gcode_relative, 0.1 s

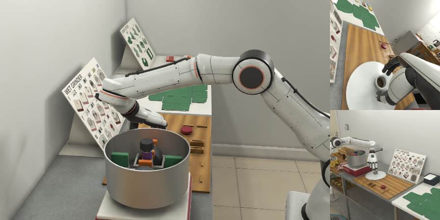R 679 -123 857, 0 0 -100, -49 -87 0, 69, tips 21 21 176, 34 112 178, 9 112 178, -14 57 94, -31 56 85. Base. Camera 264 991 1541, 27 -87 -41, -95 -30 1

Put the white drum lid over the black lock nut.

G91 G1 X0.0 Y0.1 Z-5.2 A0.0 B0.0 C0.0 S69.1
